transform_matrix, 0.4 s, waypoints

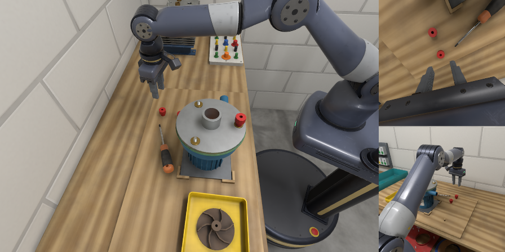R 629 315 141, 0 0 -100, -26 97 0, 38. Base. Camera 262 693 596, 33 -52 -78, -85 -53 0
matrix: -0.966 -0.257 0.002 0.629 -0.257 0.966 -0.004 0.315 -0.001 -0.004 -1.000 0.141; gripper: 0.038
base: 0.000 0.000 0.000

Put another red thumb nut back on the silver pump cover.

matrix: -0.873 -0.489 0.004 0.629 -0.489 0.873 -0.001 0.311 -0.003 -0.003 -1.000 0.048
